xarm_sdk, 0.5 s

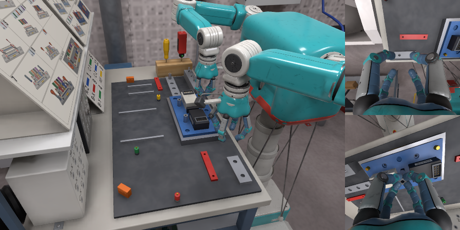R 334 6 139, 0 -1 -100, 89 46 0, 8, tips 0 -10 121, 10 0 121, 0 11 121, -11 0 121. L 370 310 199, 0 -1 -100, 69 -72 1, 44, tips 0 29 123, 28 0 123, 0 -28 123, -28 0 123. Base. Camera 625 780 636, -17 -79 -60, -98 21 1
right.set_servo_cartesian([334.2, 5.9, 139.1, -179.7, 0.2, 117.5])
right.set_gripper_position(55)
right.move_thumb(0.0, -10.0, 121.4)
right.move_index(10.2, 0.0, 121.3)
right.move_middle(0.0, 11.5, 121.0)
right.move_ring(-11.4, 0.0, 120.7)
left.set_servo_cartesian([369.9, 309.7, 199.1, 179.7, 0.1, 43.7])
left.set_gripper_position(294)
left.move_thumb(0.0, 28.9, 122.9)
left.move_index(28.3, 0.0, 123.1)
left.move_middle(0.0, -28.2, 123.0)
left.move_ring(-28.2, 0.0, 123.1)
base.move(0.0, 0.0, 0.0)

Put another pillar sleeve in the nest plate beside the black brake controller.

right.set_servo_cartesian([323.2, 55.5, 100.4, -179.9, 0.2, 134.5])
right.set_gripper_position(1)
right.move_thumb(0.0, 13.9, 103.4)
right.move_index(-22.7, 0.0, 92.3)
right.move_middle(0.0, -21.5, 93.0)
right.move_ring(20.6, 0.0, 93.7)
left.set_servo_cartesian([369.7, 309.5, 199.2, 179.7, 0.2, 43.7])
left.set_gripper_position(297)
left.move_thumb(0.0, 28.6, 123.6)
left.move_index(28.7, 0.0, 123.2)
left.move_middle(0.0, -28.3, 123.1)
left.move_ring(-28.4, 0.0, 123.3)
base.move(0.1, 0.0, 0.0)
